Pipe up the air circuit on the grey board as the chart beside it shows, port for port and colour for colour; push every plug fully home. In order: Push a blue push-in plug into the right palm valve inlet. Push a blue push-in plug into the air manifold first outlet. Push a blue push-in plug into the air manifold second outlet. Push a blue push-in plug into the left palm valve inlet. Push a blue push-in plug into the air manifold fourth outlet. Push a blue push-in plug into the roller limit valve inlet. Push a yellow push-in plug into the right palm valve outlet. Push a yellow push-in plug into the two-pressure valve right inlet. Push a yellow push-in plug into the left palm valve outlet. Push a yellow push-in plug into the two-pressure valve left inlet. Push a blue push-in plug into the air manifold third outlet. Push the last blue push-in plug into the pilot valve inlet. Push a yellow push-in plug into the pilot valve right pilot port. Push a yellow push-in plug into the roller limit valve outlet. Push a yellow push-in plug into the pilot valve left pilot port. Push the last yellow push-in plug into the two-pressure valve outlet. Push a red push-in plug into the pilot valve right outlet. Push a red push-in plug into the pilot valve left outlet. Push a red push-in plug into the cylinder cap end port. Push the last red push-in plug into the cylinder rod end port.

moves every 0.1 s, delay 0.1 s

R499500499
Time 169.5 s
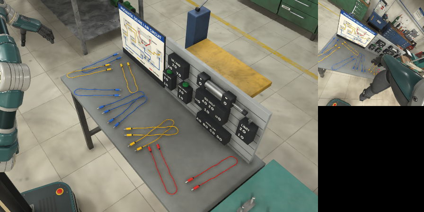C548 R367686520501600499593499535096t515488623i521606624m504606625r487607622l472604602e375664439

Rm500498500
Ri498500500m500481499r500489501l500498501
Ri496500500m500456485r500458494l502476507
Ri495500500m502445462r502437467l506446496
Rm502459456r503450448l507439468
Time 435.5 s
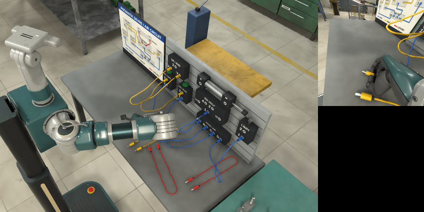C548 R459814504456590504509500600000t517536605i519557607m507544564r491541557l478541552e502713426

R499505498
hold
R500505498499500500500r500501499
hold
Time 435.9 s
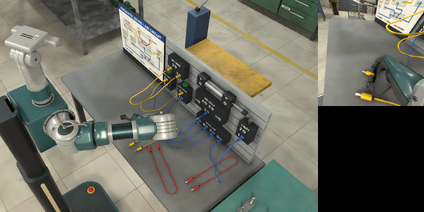C548 R459814504457590504510500600000t517536605i519557607m507545563r490542557l478542551e502713426

hold
R499505498499500500500
hold
R499505497e501505498
hold
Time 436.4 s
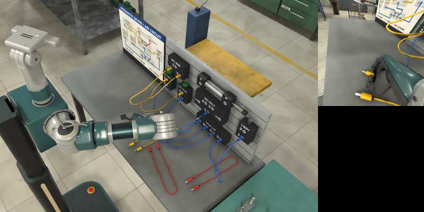C548 R459814504457590503509501600000t517536605i519557607m507545563r490542556l478542551e502713427

Re501505498
hold
Re501505499
R498506497e500505499
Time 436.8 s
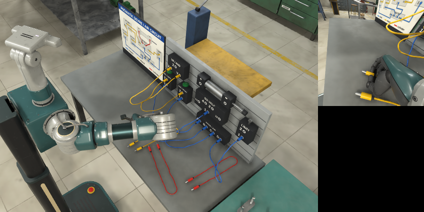C548 R459814504456590504509500600000t517536605i519557607m507545563r490542556l478542551e502713426

hold
R498505497e501504499
R498503497e501503498
R498497496499500501500e501498495
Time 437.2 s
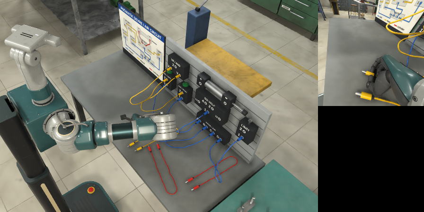C548 R459814503456590504509500600000t517536605i519557607m507545563r490542556l478542551e502713426

R498489495e501491493
R499475493499500502500t504516491i503483489m500501499r500501499e501481489
R499463490500500504500t503512494i502487492l500501499
R500454486500499505500t502507497i501491495e497460480
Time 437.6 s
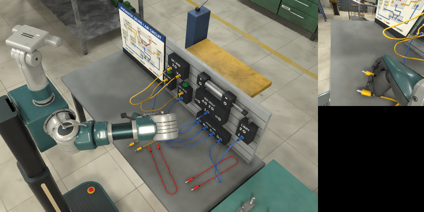C548 R459807501454589503509501600000t518536605i519556608m507545563r490543556l478542551e502709423

R501448483500499506500t502508497e492450481
R501444482500500506500t502511495i502489494e491457468
R501441482501500507500t502513493i502488492l500499500e490469454
R501440479500500507500t502515492i503486491e487475448
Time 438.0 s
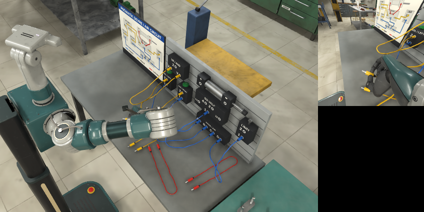C548 R459786494447585504509501600000t518535606i519556608m507546562r490543555l478543550e500692413

R502440479500500506500t503517491i503484489e484479449
R502443481500500506500t503518489i501482487e484489450
R503445482500500506500e484498451
R508452483499501506500i504483488e484501457
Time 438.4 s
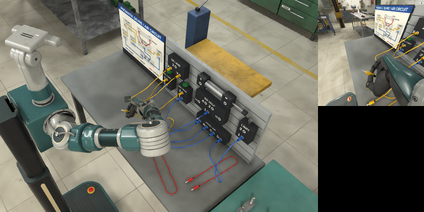C548 R460761485440580505509501600000t518536606i519556608m507546562r490543555l478542550e494683391

R517462484499504504500e485504463
R528476485499507501500e488510469
R538491486499510499500e499584457
R546503487498513498500t503516491i504484489e494525475
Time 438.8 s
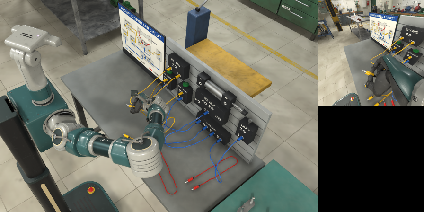C548 R469747479438578509516502599000t518536605i519556607m507546562r490543555l478542550e488684375

R556510485494521496500t503517491i504483489
R551507489495524494500t502515492i503485490e494555474
R545515489495528495500t502517491i504483489
R546513487491535495500t502518490i504483488
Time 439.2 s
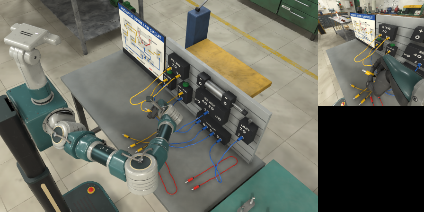C548 R491752474442578524539500592000t519536606i519556608m507546562r490543555l478542550e486694366

R541506491488541493500
R536511489485547494500
R534507488481551493500
R531504488476554494500
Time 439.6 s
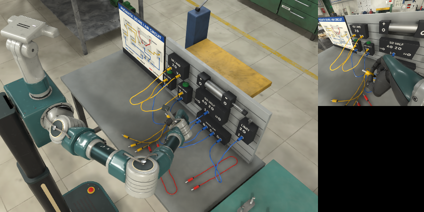C548 R513758472452574546569499573000t518536606i519556608m507546562r490543555l478542550e485693364

R526501489471557496500e500523496
R522498490466557499500e506515506
R524503485460562505500e508541509
R519519472456564518500e511566514
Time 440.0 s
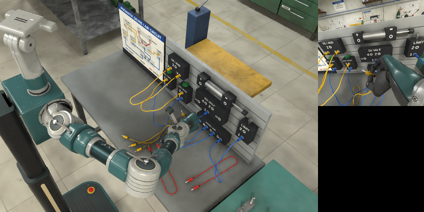C548 R530755476485567573593484534000t518536606i519556608m507546562r490543555l478542550e486692363

R505530464460561528500
R499527464469557530500
R502521472480554524500
R512516486489546513500
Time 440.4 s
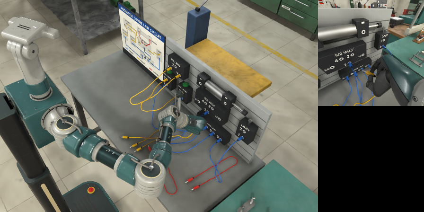C548 R541762467512586549595505468000t518536606i519556607m507546562r490543555l478542550e491707370

R522509500496535504500
R525507506498526501500e517484541
R525507509499519500500
R524504512499512499500
